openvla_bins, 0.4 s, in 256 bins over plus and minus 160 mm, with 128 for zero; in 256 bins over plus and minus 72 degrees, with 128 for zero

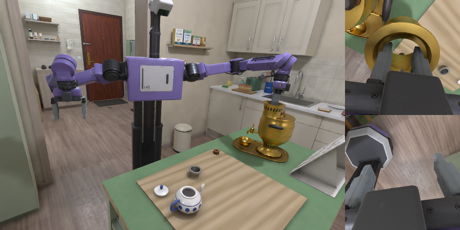R -436 6 778, -6 94 34, -94 6 -34, 94. L 517 -52 920, -7 94 33, -44 27 -86, 32. Base. Camera 578, 6 -94 -34

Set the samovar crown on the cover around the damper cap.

128 128 128 128 128 128 255 178 86 165 129 111 122 99 128 128 128
